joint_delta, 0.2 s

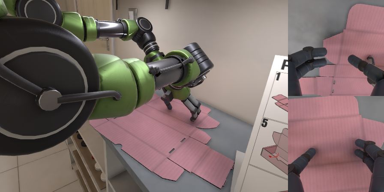R joints -12 25 65 40 -68 71, 699 -36 22, 48 4 -88, 19 -98 6, 82, tips 0 -52 145, 12 47 147, -12 47 146. L joints -1 38 52 43 -81 99, 701 129 52, 1 -6 -100, 21 -97 6, 39, tips 0 31 130, 12 -25 129, -12 -25 129. Torso joints 712. Base. Camera 269 -358 313, 56 71 -42, 80 -60 5

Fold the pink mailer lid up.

R498502484497506495503t500497501i500501500m500499500 L536495465563507438506t500501499i500494502m500494502 B500500500
